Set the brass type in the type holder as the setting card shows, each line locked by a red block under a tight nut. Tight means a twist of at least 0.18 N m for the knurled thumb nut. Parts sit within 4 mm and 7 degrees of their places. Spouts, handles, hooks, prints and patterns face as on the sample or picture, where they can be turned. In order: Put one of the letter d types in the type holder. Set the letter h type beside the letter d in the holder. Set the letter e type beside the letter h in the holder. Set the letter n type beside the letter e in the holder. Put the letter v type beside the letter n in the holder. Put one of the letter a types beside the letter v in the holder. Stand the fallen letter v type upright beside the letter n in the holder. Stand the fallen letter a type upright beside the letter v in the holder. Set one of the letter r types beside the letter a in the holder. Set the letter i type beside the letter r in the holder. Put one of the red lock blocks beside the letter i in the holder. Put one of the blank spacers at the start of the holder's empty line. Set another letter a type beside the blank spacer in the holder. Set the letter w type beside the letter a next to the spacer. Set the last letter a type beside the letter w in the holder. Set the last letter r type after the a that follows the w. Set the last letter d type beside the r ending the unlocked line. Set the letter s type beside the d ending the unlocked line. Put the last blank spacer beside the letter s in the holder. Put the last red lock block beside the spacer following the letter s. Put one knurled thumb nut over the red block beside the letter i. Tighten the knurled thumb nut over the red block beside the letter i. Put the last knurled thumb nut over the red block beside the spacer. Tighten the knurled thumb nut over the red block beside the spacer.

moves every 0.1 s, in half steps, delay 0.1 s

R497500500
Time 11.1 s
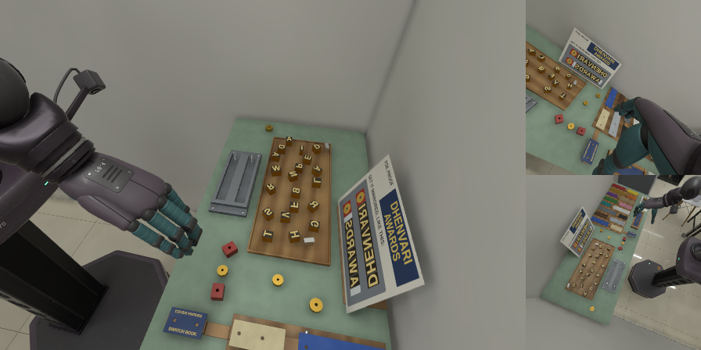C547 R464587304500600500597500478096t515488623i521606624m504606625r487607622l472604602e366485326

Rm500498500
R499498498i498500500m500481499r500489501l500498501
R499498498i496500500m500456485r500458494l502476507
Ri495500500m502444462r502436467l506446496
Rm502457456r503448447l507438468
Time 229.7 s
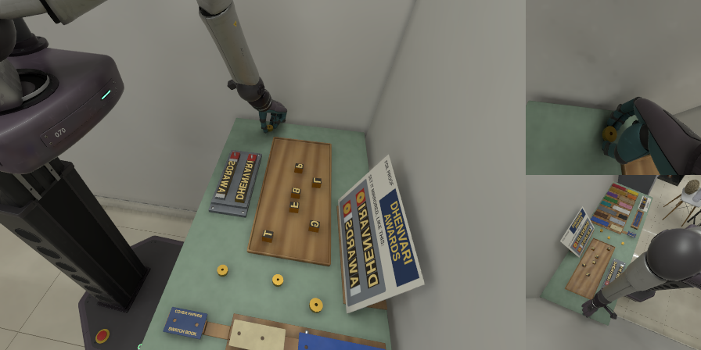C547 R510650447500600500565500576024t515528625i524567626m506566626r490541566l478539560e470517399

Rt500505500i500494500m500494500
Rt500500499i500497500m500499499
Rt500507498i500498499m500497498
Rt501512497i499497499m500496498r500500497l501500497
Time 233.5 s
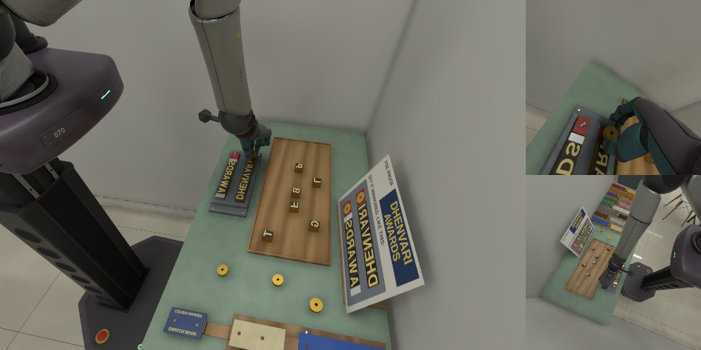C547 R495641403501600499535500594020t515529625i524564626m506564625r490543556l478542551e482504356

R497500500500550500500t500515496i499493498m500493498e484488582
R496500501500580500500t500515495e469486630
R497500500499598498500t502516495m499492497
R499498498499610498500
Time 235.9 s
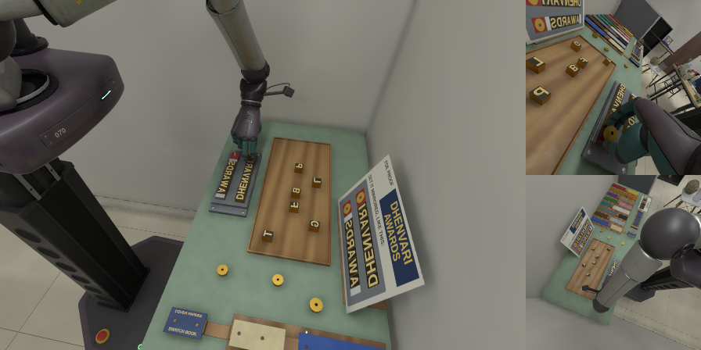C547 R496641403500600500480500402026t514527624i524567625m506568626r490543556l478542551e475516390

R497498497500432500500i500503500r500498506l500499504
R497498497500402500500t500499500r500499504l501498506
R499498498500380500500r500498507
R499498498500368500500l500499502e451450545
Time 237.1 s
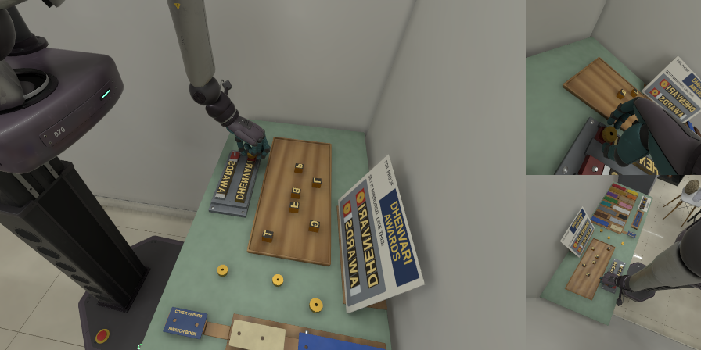C547 R495642402499600498600501498032t515523624i524570626m506570625r490540566l479539560e467502395

R501496504504376499500e597514293
R504494505506374498500
R503494503506376498500
R500496500504384499500
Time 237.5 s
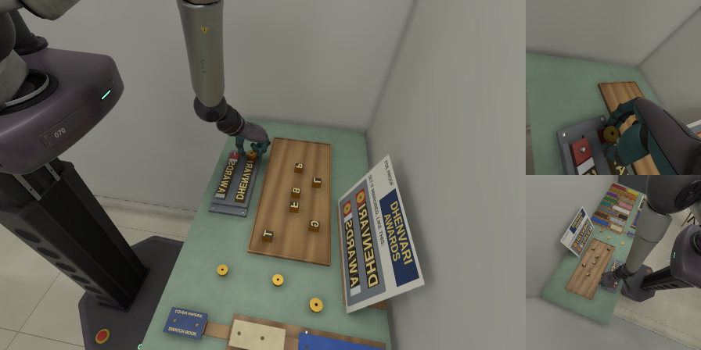C547 R495642403499600499578501563032t515523624i524570626m506570625r490540566l479539560e480504365

R499498498503390500500e523548306
R500498497502400499500
R503498495502408499500
R512496493502416496500e463678252
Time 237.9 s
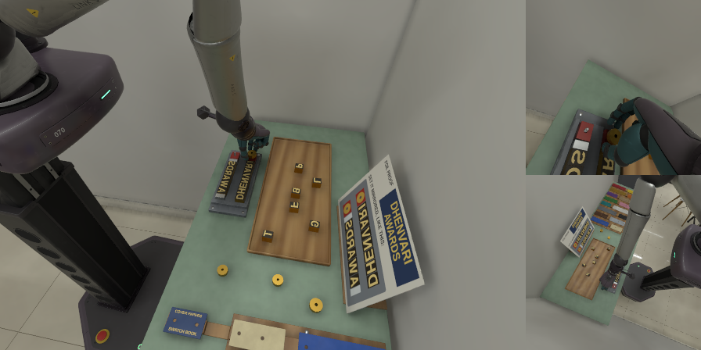C547 R493642404497600499529502596032t515524624i524570626m506570625r490540566l479539560e483513333

R520494489503414495500
R519494492505402496500
R510494497506386501500
R506494498504374502500
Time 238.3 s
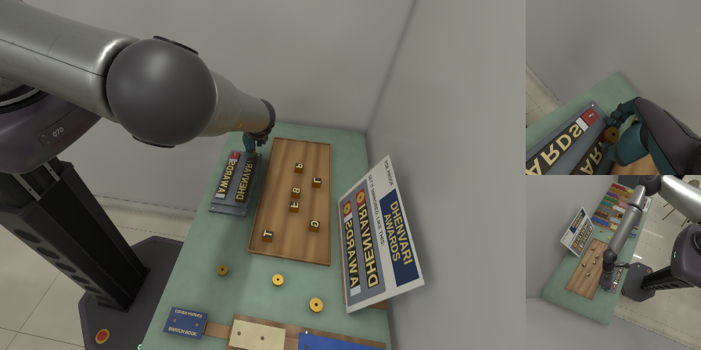C547 R495642403500600498476502597031t515524624i524570626m506570625r490540566l479539560e476543309

R501496502504374502500t500505500i500495500m501496500
R500496503504386502500e530536584
R498496501503412503500i500494500m500496500
R500496500501446502500t500504500i500494500m500495500
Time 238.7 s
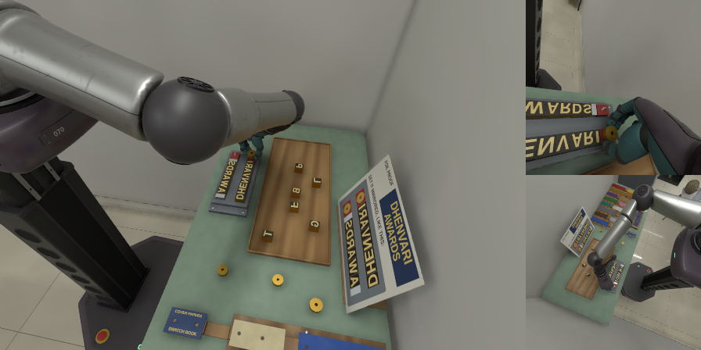C547 R496642403500600500422500562023t515528624i524565626m507567625r490540566l479539560e480551320

Rt500499500i500497500
R499498498i500499499m500495500
Rm500495500
Rt500506499i499494499m500499499l500500499
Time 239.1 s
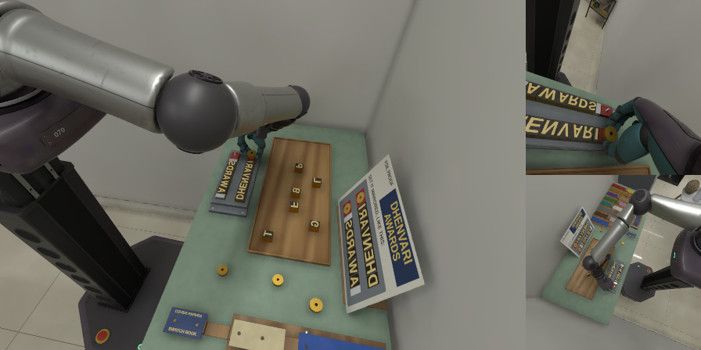C547 R495641403500600500415500553022t515527624i524565625m506563626r490540566l479539560e481551323

R499498498500502500500t501512498i499492499m500497498r500500498l500500498
R499498498500522500500t502519495i498489497m499493496r500500497l501500497
R499498498500548500500i498489497
R497500497499582498500i498488496r500500497l501501497e473496429
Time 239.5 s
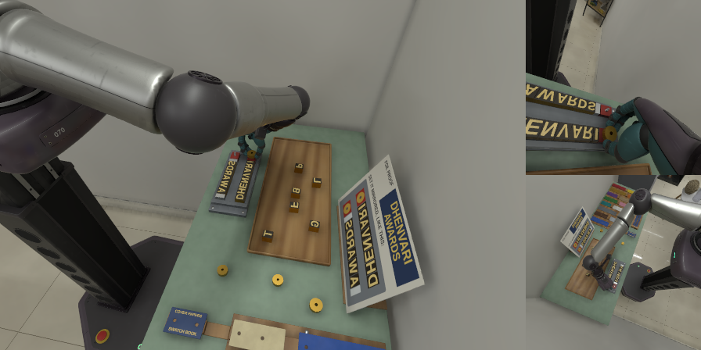C547 R496641403499600500421500561018t514530624i524563626m506562624r490540563l479539557e480551321

R499498498499608498500r500500497
R499498498502620499500t503517495i498488496m500493498l500500498
R499498498502622499500t504519494i498487496m500492497r500500497l500500498
R499500498502614499500t504521493i497486496m500491497l500500498
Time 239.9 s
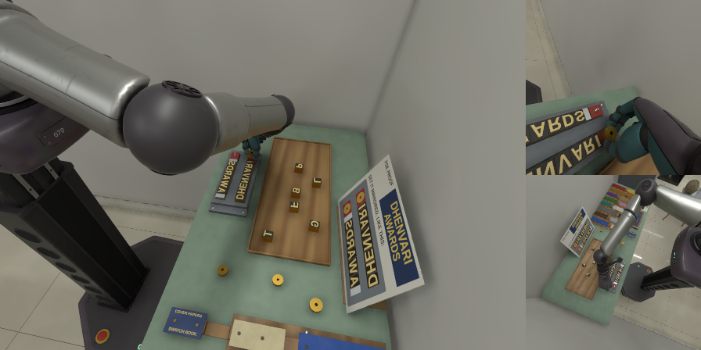C547 R496641403500600499471501596017t514530624i524563626m506562625r490540560l479539555e476545308

R497500500502598499500t504523492i497485495r500501497l500501498
R493500501503584500500l500501498
R493498501503576500500e541318706
R496498501501582502500t506523492r499501498l500501499
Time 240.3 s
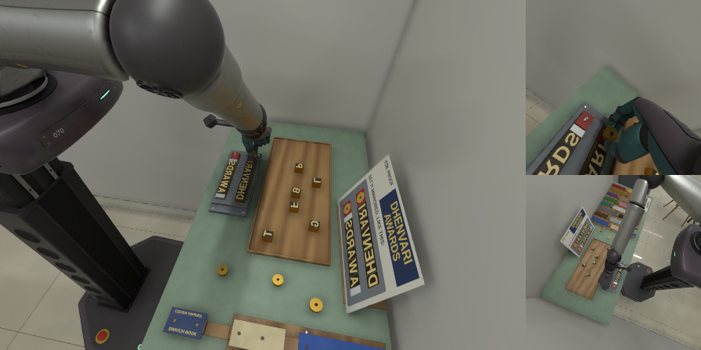C547 R495642403499600500522500597017t511529624i524561625m506561625r490541558l479540552e482519325

R500498500500592500500
R502496499497602497500t510524492i498488496l500501499
R502496499496612495500t511524492r500502499
R500498497495618497500
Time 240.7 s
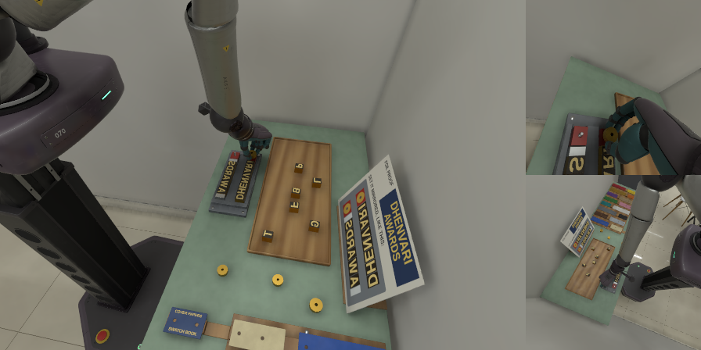C547 R495641403498600501570500571017t512529624i524561626m506561625r490542556l478542551e481504359

R499498498496622498500e460492651
R497498500496624498500
R497498500499624498500
R498498501499626498500i497487495m500494497e467508586
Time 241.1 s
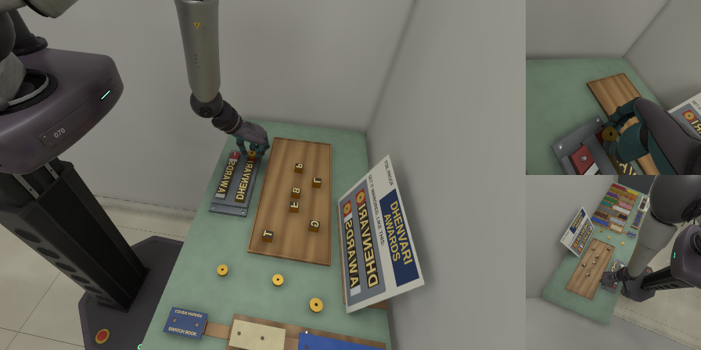C547 R496641403500600501599500511017t515528625i524561626m506560624r490543556l478542551e475503381

R498498501499628498500e480516555
R497498503497632500500
R497498503498634501500
R498498504500636503500t505526491m500496498
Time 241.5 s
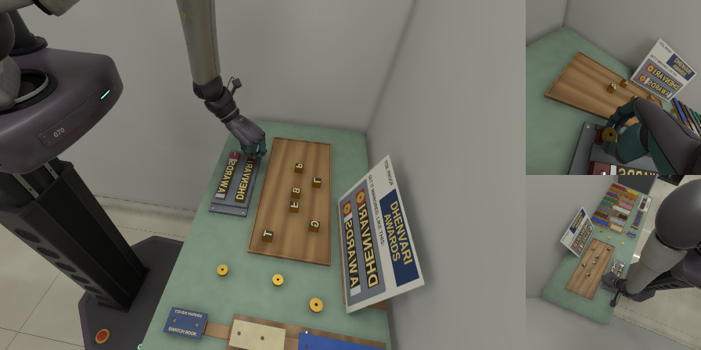C547 R496641402501600500581499442018t515528625i523561625m506559624r490543556l478542551e473507388

R498498504501638502500
R498498504501638502500
R498498504501630502500
R498498504501612502500
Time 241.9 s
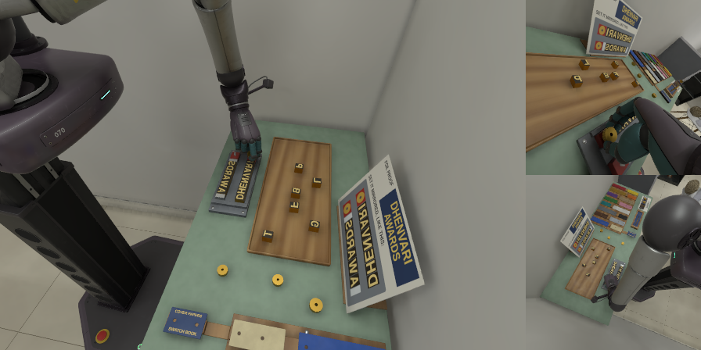C547 R495641403501600499518499402018t513529624i523561626m506561624r490543556l478542551e477515385

R500498503501584502500t504513497i499493498m500497499
R500498503501554502500t500499500i500499500m500499500
Rt500497500i500502500m500502500
R500498503501508502500t501496500i500504500m500504500
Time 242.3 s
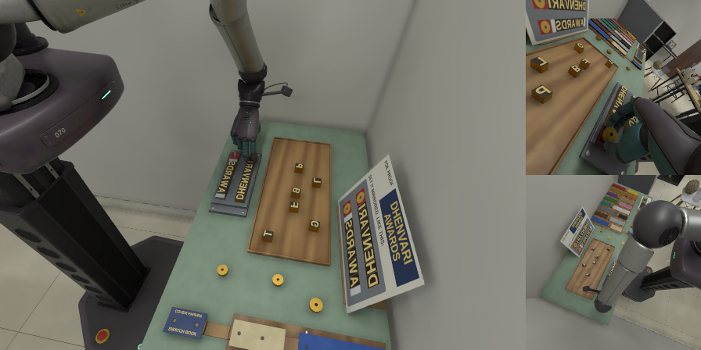C547 R495641402500600499480499402021t512526625i523562626m506562625r490543556l478542551e480519382

R500498503503484500500t502494500i500509500m500507500r500499502l500499501
R497500503501456502500t502496500i500507500m500508500r500497503l501497503
R496500501500422500500t502499500m500505500r500498506l501498505
R496500501500392500500r500499504l500499503
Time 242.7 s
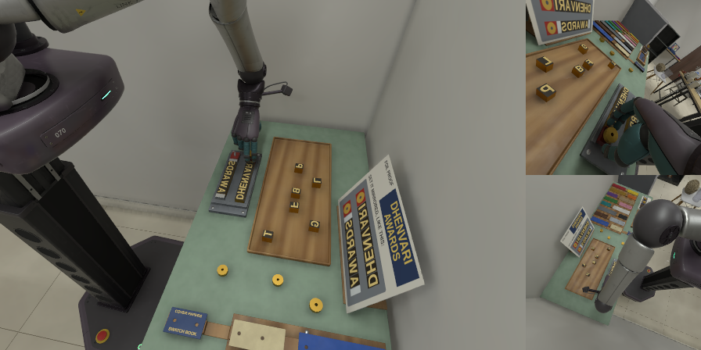C547 R496641403500600499498499400033t514522624i523570626m506570625r490540559l479539554e479518383

R497498500502370499500t501502500r500500503l500500502
R497498500500360500500r500500502l500500502e468440531
R497496500500356500500r500500502
R497496500500356500500r500500502
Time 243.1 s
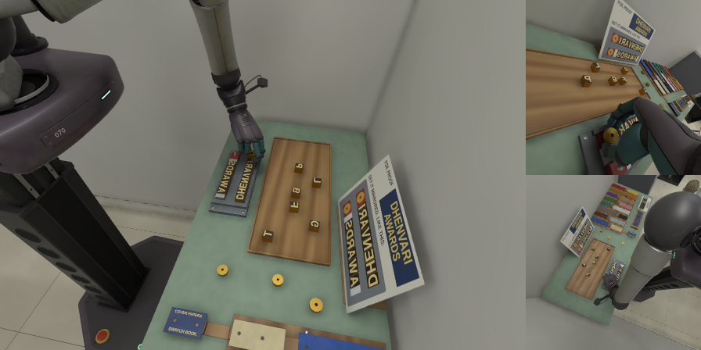C547 R496641403500600500567499426032t515524624i523570626m506570625r490541563l478539557e474509388

R496498501500360500500r500500502l501500502e479460512
R494498499500366500500r500500502
R490500498500370503500r500500502e529490430
R492500496500370503500l500500501e561506356
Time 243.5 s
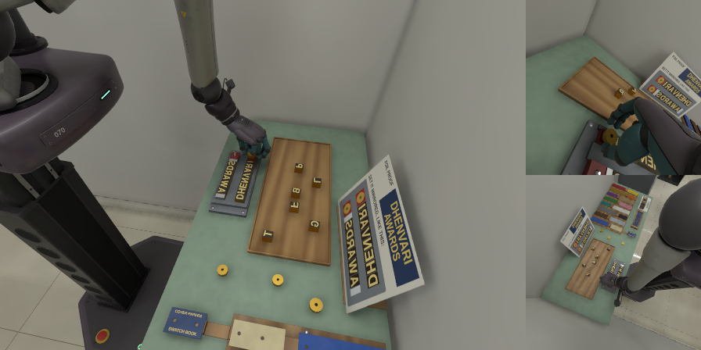C547 R496641403500600499600500494032t515523625i523570626m506570625r490541565l479539559e473503387

R496500498501368502500l500500501e568516317
R498498501504366499500
R501496502506364498500e537530298
R498496501504364499500
